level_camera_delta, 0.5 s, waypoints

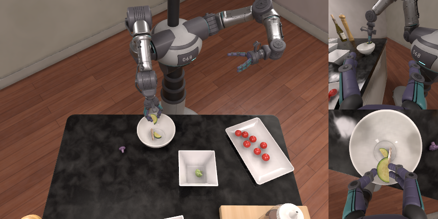R -46 865 551, 11 96 -27, -94 0 -35, 17, tips 0 -15 96, 8 13 97, -8 13 96. L 271 767 748, -96 14 -23, -21 16 96, 83, tips 0 50 96, 8 -49 97, -8 -49 97. Camera 1859, -1 83 56, 100 1 0

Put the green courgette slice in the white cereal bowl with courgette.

R507512490499500500485t500504499i500496499m500496499 L501500500
